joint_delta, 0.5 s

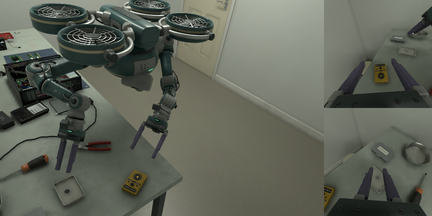R joints 18 88 -25 112 46 -76 -98, 352 -491 141, 40 -50 -77, -78 -62 0, 28. L joints 47 -19 -39 60 41 -48 155, 446 -224 151, 39 -80 -46, -90 -44 0, 80. Torso joints 531. Camera 934 -622 818, -58 56 -59, 63 77 10

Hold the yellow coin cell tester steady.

R527508491503516489491500 L511502498514497485519500 T451
